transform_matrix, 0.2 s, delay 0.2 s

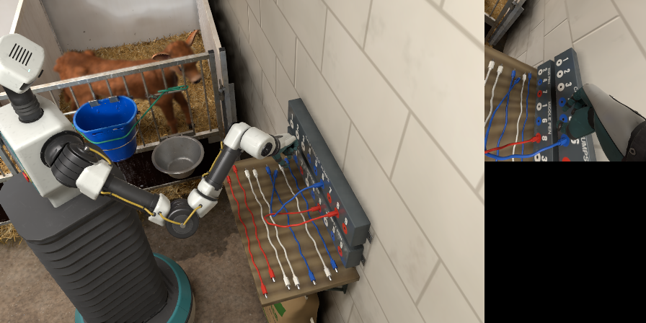R 566 -448 277, 26 -27 -93, 85 52 8, 11, tips 15 29 125, 15 65 126, 7 44 74, -10 40 66, -21 39 60. Base. Camera -127 -1137 1350, 40 54 -74, 76 -64 -5
matrix: -0.461 0.849 0.257 0.566 0.808 0.522 -0.274 -0.448 -0.366 0.081 -0.927 0.277; gripper: 0.011; thumb: 0.015 0.029 0.125; index: 0.015 0.065 0.126; middle: 0.007 0.044 0.074; ring: -0.010 0.040 0.066; little: -0.021 0.039 0.060
base: 0.000 0.000 0.000

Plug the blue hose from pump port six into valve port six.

matrix: -0.237 0.952 0.195 0.571 0.952 0.267 -0.151 -0.408 -0.196 0.149 -0.969 0.263; index: 0.015 0.066 0.125; middle: 0.006 0.044 0.074; little: -0.021 0.039 0.059
